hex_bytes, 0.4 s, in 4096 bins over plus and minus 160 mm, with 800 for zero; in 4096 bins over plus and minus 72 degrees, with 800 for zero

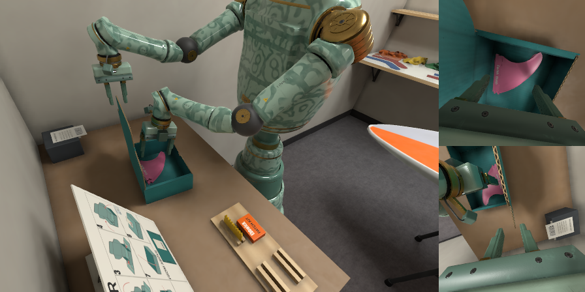R -319 398 718, 1 100 -4, -87 -1 -49, 34. L -191 567 650, -19 97 -11, 85 22 47, 90. Base. Camera 1422, 5 62 78, 100 -8 0

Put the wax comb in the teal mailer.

800800800800800800B085568676587958038012D7800800800
